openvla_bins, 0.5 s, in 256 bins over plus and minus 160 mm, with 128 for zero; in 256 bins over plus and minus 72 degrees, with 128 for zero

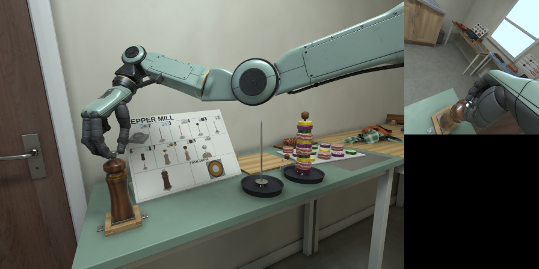R -229 39 502, 6 98 18, -59 18 -78, 19, tips 20 36 148, 31 74 150, 8 74 150, -13 52 67. Base. Camera 325, -6 -98 -19

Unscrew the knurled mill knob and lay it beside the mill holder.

128 128 128 128 128 128 78 127 121 128 128 135 128 128 135 128 128 126 136 128 128 128
